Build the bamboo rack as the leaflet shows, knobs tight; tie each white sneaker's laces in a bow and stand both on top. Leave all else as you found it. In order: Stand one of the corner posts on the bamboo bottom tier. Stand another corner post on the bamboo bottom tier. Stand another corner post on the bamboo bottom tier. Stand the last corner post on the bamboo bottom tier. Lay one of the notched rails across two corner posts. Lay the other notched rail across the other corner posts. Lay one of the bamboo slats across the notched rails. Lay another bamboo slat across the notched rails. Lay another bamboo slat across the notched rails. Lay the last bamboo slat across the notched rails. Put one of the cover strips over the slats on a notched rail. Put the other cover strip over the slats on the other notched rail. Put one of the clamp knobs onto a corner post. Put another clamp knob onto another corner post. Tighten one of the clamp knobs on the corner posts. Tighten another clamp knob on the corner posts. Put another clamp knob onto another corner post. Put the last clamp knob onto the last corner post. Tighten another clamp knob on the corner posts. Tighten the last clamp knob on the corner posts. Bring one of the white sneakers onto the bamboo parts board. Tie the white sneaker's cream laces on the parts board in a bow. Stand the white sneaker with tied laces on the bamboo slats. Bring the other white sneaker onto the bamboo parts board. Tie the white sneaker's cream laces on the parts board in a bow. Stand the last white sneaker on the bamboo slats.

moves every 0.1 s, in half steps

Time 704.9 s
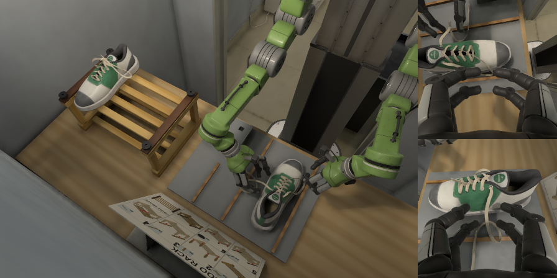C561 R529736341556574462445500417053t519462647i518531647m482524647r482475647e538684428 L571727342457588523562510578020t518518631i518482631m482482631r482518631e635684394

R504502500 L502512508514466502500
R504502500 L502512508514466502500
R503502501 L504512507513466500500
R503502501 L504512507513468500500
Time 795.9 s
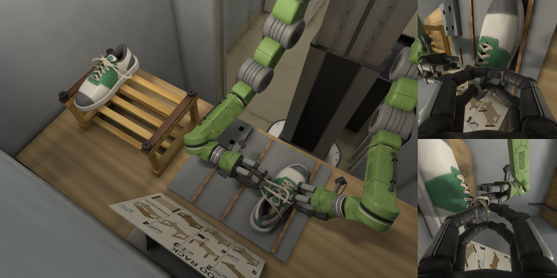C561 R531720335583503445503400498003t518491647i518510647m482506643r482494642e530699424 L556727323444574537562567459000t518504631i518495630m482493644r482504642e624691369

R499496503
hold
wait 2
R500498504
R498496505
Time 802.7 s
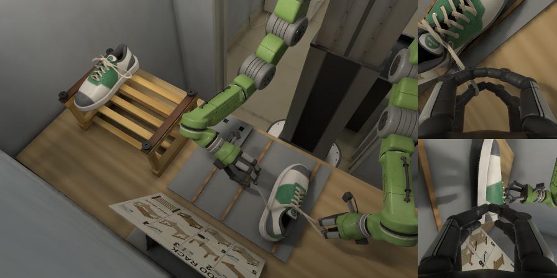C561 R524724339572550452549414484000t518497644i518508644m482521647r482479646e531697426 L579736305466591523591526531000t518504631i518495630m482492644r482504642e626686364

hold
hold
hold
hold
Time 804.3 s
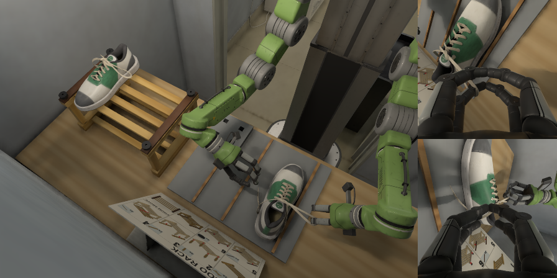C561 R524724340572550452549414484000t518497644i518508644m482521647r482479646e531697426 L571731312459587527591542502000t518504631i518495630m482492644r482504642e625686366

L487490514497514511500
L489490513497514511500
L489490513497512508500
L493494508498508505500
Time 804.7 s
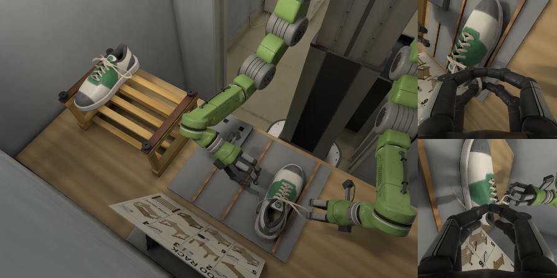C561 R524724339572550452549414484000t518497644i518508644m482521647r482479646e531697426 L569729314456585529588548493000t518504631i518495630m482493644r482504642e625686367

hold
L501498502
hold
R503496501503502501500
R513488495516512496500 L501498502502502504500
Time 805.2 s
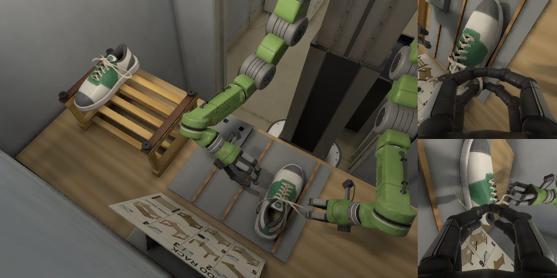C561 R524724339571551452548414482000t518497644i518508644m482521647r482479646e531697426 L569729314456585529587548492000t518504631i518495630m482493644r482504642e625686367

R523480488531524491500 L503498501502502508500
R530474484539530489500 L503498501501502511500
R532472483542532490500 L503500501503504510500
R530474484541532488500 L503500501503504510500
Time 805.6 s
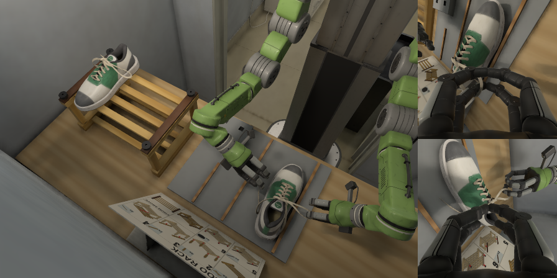C561 R530719336565559452534421449000t518497644i518508644m482521647r482479646e535695426 L569729314451581532583554491000t518504631i518495630m482493644r482504642e626687366

R528474485538534487500 L503500501503504510500
R528474484537536488500 L501500502503504510500
R529476483537536488500 L501498502503504510500
R531480482535538489500 L503498501501502511500
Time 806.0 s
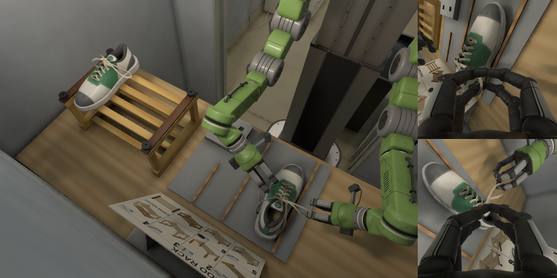C561 R536714331559566453510437423000t518497644i518508644m482521647r482479646e538692425 L569729314446576535579561490000t518504631i518495630m482493644r482504642e627687365

R531488482535538489500 L503498501501502511500
R529492478534538487500 L501498502503504510500
R528496476531540486500 L501498502503504510500
R527498477530540489500 L501498502502504508500
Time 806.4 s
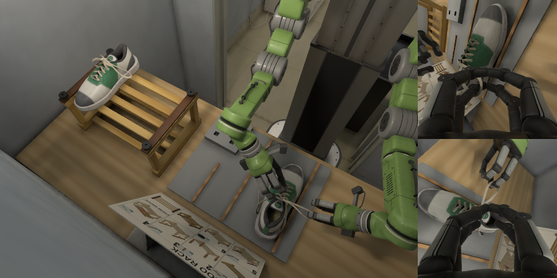C561 R541713326552572454480457412000t518497644i518508644m482521647r482479646e541689423 L569728314441572538574566489000t518504631i518495630m482493644r482504642e628687364

R528498476532542488500 L501498502502504508500
R528496476529542487500 L503498501503504510500
R529498478528544488500 L503500501503502510500
R529498478528544488500 L501500502501502511500
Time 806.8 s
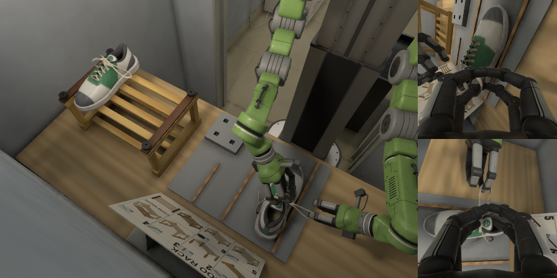C561 R547713321545578455450480416000t518497644i518508644m482521647r482479646e543686419 L569728314438567541569571489000t518504631i518495630m482493644r482504642e628687363

R529498478525544487500 L501498502501504511500
R528498476525544487500 L501498502503504510500
R525500478524542490500 L501500502502504508500
R516498487515526494500 L501500502501502506500
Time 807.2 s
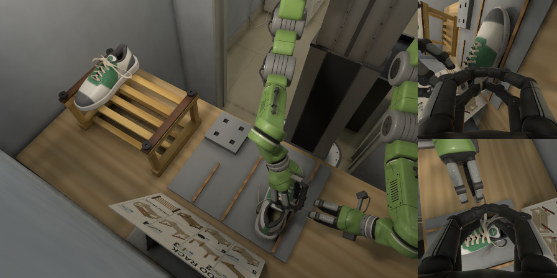C561 R552714316538582457426499433000t518497644i518508644m482521647r482479646e546683415 L569728314435562543564576488000t518504631i518495630m482493644r482504642e629688362

R506498499505510497500
hold
hold
R499498503
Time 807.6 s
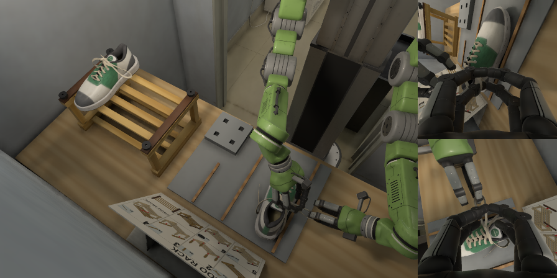C561 R553713316538582457425500434000t518497644i518508644m482521647r482479646e546683415 L569728314434561543563576488000t518504631i518495630m482493644r482504642e629688362

hold
L499498503
hold
R499498503
L500498504
hold
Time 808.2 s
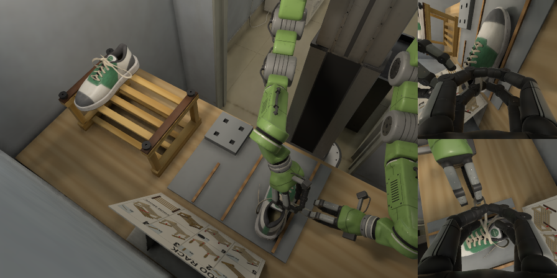C561 R553713315538582457425500434000t518497644i518508644m482521647r482479646e546683415 L569728314434561543563576488000t518504631i518495630m482493644r482504642e629688362

hold
Rm500493500r500507500
hold
hold
hold
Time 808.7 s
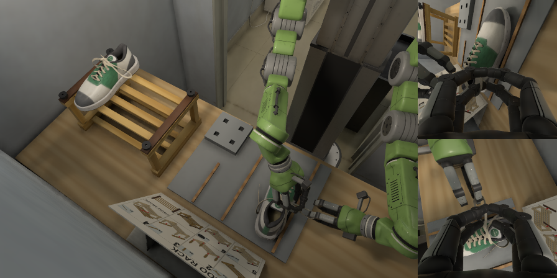C561 R552713315538582457425500434000t518497644i518508644m482515647r482485646e546683415 L569728314434561543563576488000t518504631i518495630m482493644r482504642e629688362

hold
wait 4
Lt501494507i500499505
Lt501512509i500486507
Lt501523509i500486507
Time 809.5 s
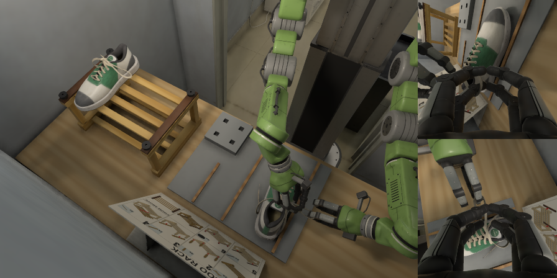C561 R552713315538582457425500434000t518497643i518508644m482514647r482486646e546683415 L569728314434561543563576488005t519509639i518488636m482493644r482504642e629688362

Lt500519504i500487505
Lt500515502i500492504
Lt500509503i500494504
Lt500513505i500495504
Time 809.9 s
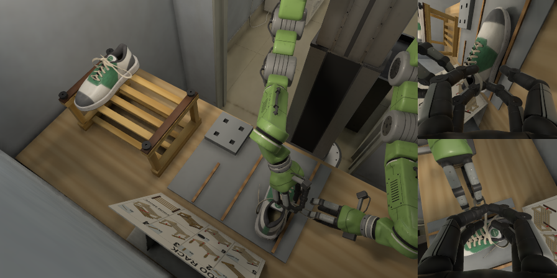C561 R552713315538582457425500434000t518497643i518508644m482514647r482486646e546683415 L569728314434561543563576488038t519530644i518477642m482493644r482504642e629688362

Li500495503
Li500495503
Li500495503
Li500496502
hold
R501500502
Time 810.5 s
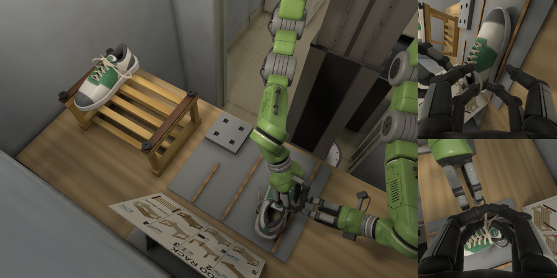C561 R552713315538582457425500434000t518497643i518508644m482514647r482486646e546683415 L569728314434561543563576488052t519538647i518470646m482493644r482504642e629688362

R504508498
R507518496
R509522495
R509524495
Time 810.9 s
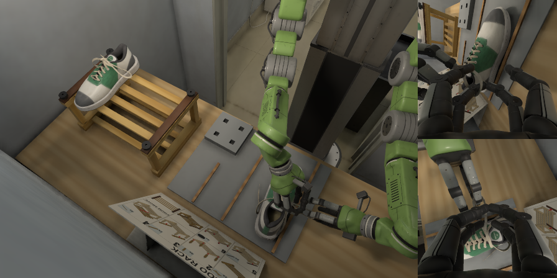C561 R554717314538582457425500434000t518497643i518508644m482514647r482486646e547683414 L569728314434561543563576488052t519538647i518469646m482493644r482504642e629688362

R509524495
R509520495
R506512499
R503504501
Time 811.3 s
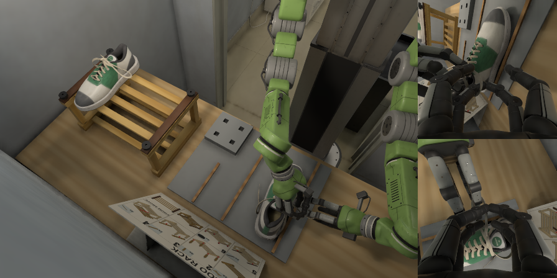C561 R555721313538582457425500434000t518497643i518508644m482514647r482486646e547685414 L569728314434561543563576488052t519538647i518469646m482493644r482504642e629688362

hold
hold
R499496503
R499492503
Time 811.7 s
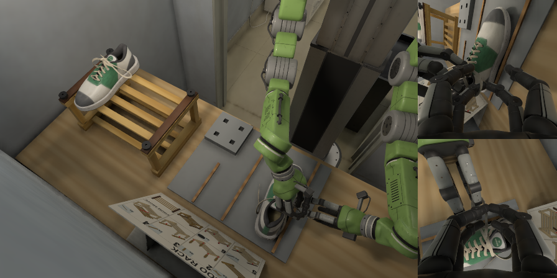C561 R555721313538582457425500434000t518497643i518508644m482514647r482486646e547685414 L569728314434561543563576488052t519538647i518469646m482493644r482504642e629688362

hold
hold
hold
Rm500483493r500517493
hold
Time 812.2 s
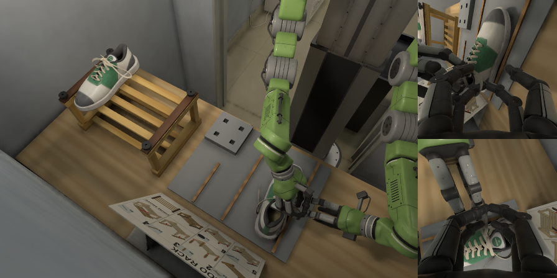C561 R555720313538582457425500434000t518497643i518508644m482511646r482489645e547685414 L569728314434561543563576488052t519538647i518469646m482493644r482504642e629688362

Rm500486493r500515493
Rm500488493r500512493
hold
hold
Rr500512494
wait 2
R500490504 L499492503501502506500
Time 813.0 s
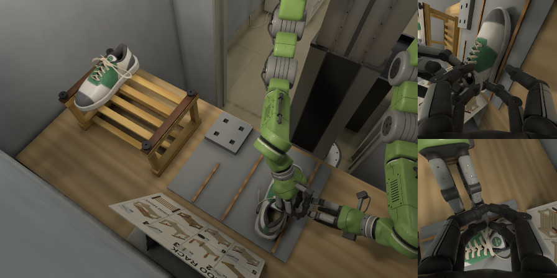C561 R555720313538582457425500434000t518497643i518508644m482508643r482492643e547685414 L569728314434561544563577488052t519538647i518469646m482493644r482504642e629688362

R498480505 L497486504502504512500
R498474505 L497484504503504514500
R498476505 L497484504503504514500
R498476505 L497484504502504517500e503504494
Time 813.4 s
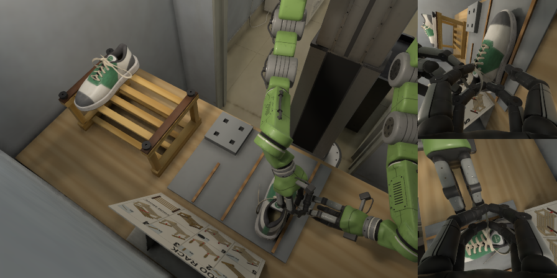C561 R555716313538582457425500434000t518497643i518508644m482508643r482492643e547683414 L568725314430554547556582488053t519538647i518469646m482493644r482504642e629687360

R498476505 L498484505502504517500e503504494
R498476505 L497482506504502516500e503502492
R498476505 L496482505504502516500e503500492
R498478505 L496486505504504516500
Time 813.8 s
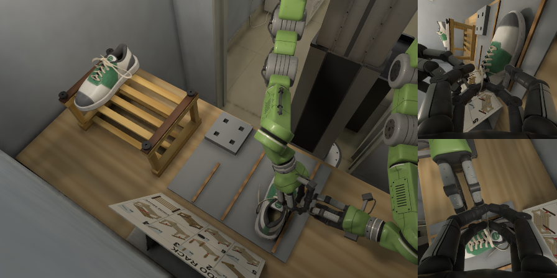C561 R555711314538582457425500434000t518497643i518508644m482508643r482492643e547681414 L567721315424543550544589489053t519538647i518469646m482493644r482504642e630688360

R500476504 L498484505504504516500
R498476505 L498484505505502518500
R498476505 L496484505503502519500
R498474505 L496484505503502519500
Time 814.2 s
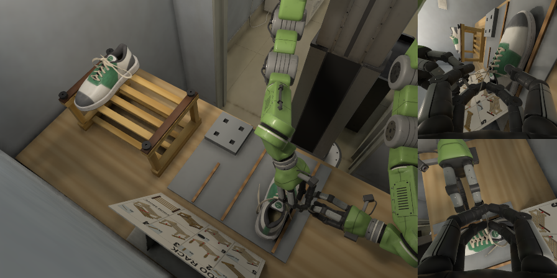C561 R555706314538582457425500434000t518497643i518508644m482508643r482492643e547680413 L566718316421531552532594491053t519538647i518469646m482493644r482504642e630688358

R498476505e500496496 L498484505504502516500
R500486504e500500496 L500490504503500510500
Re501500497
hold
hold
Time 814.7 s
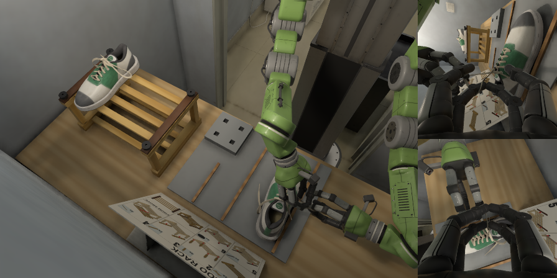C561 R555704315538582457425500434000t518497643i518508644m482508643r482492643e547679413 L566716316419526553526596493053t519538647i518469646m482493644r482504642e631688358

hold
R500488504497500499500 L497492504502500504500
R500480504 L496488505502502508500
R498476505496500497500 L497486506503502510500
R498478505 L497486506503500510500
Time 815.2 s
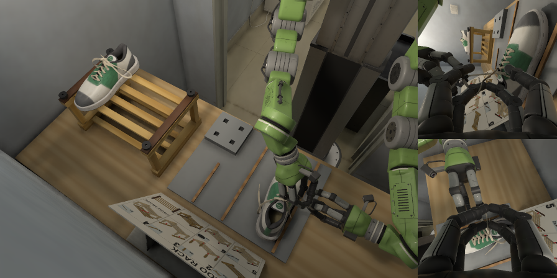C561 R555701315539581456425500434000t518497643i518508644m482508643r482492643e546678413 L565714316419522554522597494053t519538647i518469646m482493644r482504642e630688357

R500478504496500497500 L495486507503500510500
R499476503496500497500 L495486507503500510500
R500478504498500496500 L494486505503500510500
R500478504498500496500 L494488505501500511500
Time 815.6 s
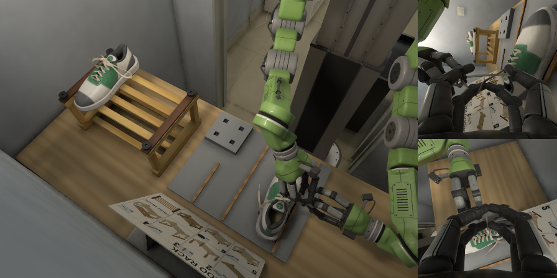C561 R554696315540579454425500434000t518497643i518508644m482508643r482492643e546677413 L564712317418515555515599496053t519538647i518469646m482493644r482504642e630688358

R501478502 L493488508501500511500
R501476502497500499500 L493488508502500508500
R502476504497500499500 L493488508502500508500
R500478504496500497500 L493488508500500509500
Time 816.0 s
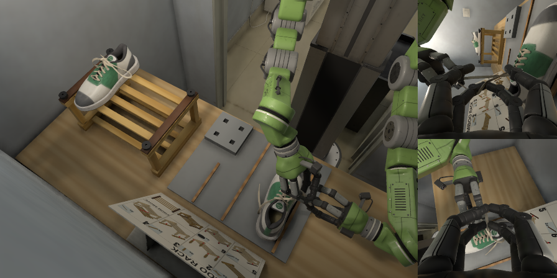C561 R555692315541578453425500434000t518497643i518508644m482508643r482492643e546675413 L562709318417509555509600497053t519538647i518469646m482493644r482504642e630688358

R500478504 L493488508500500509500
R502478504 L493488508500502509500
R501486502499500498500 L497494506501502506500
R501494502
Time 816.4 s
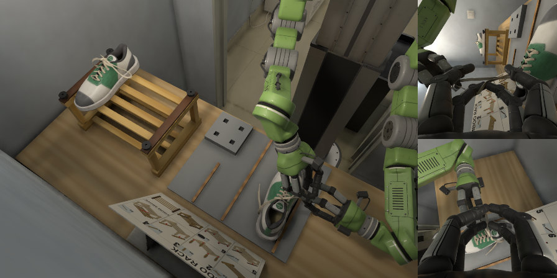C561 R555688315542577452425500434000t518497643i518508644m482508643r482492643e545674413 L561707320417504556503600498053t519538647i518469646m482493644r482504642e629689359

L501498502
hold
hold
hold
R500498504
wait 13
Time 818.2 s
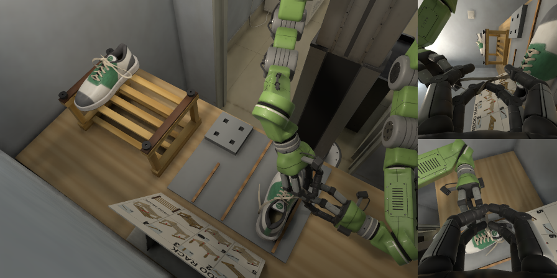C561 R555688315542577452425500434000t518497643i518508644m482508643r482492643e545674413 L561707319417504556503600498053t519538647i518469646m482493644r482504642e629689359

R499490503 L497496504501498502500
R501484502497500499500 L496494505
R501482502496500497500 L497494506502500504500
R501482502 L497494506
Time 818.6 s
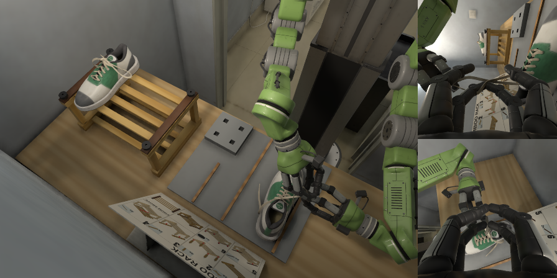C561 R555686315543575450425500434000t518497643i518508644m482508643r482492643e545674413 L560706320417502556501600498053t519538647i518469646m482493644r482504642e629689359

R500482500499500498500 L497494506504500503500
R503482501497500499500 L497494506
R501486502497500499500
hold
